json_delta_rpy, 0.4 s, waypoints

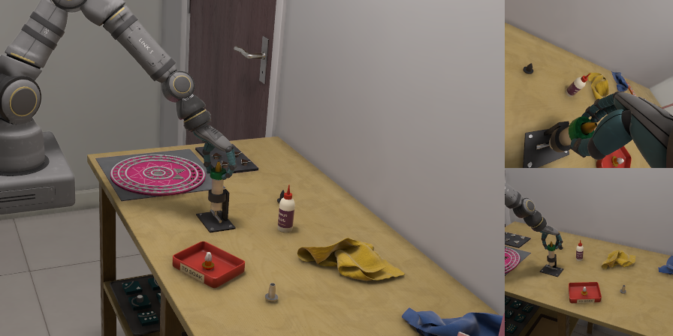R 493 -148 933, 0 2 -100, 67 -74 -2, 30, tips 14 18 104, 20 61 106, 5 60 105. Base. Camera -99 -1589 1618, 39 83 -39, 91 -40 7

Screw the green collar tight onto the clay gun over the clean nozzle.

{"arm": {"position": {"x": 1.9, "y": 1.2, "z": 1.5}, "rotation": {"roll": -1.2, "pitch": 0.3, "yaw": -54.5}, "grip": 0.19, "thumb": {"thumb_x": 1.9, "thumb_y": 18.1, "thumb_z": -4.3}, "index": {"index_x": -1.4, "index_y": -10.1, "index_z": -2.1}, "middle": {"middle_x": 0.0, "middle_y": -9.2, "middle_z": -2.7}}}
